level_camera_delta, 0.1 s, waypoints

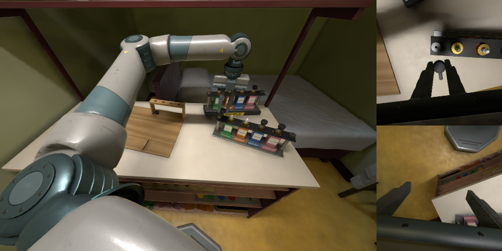R 449 295 77, 0 100 0, -83 0 56, 128. L 165 363 478, -1 100 -1, 98 1 -21, 26. Base. Head 34 44. Camera 553, 0 70 72, 100 0 0

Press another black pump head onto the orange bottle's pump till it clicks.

R499500500500500500500 L560500491501511499474 B500500500 E497500
